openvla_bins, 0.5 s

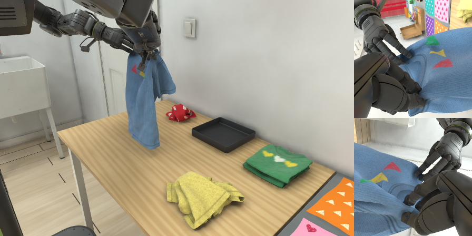R -78 -203 837, 45 21 87, -77 -39 50, 0, tips 15 35 103, 23 47 106, 3 48 106, -11 41 103, -23 42 92. L -161 -240 916, 71 33 61, -56 -25 79, 0, tips 12 -33 106, 18 -44 106, 3 -44 106, -11 -39 103, -24 -40 92. Base. Camera 1311, -1 -91 -42

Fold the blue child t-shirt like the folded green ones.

128 128 128 128 128 128 0 128 128 128 128 128 128 128 128 128 128 128 128 128 128 128 128 128 128 128 128 128 0 128 128 128 128 128 128 128 128 128 128 128 128 128 128 128 128 128 128
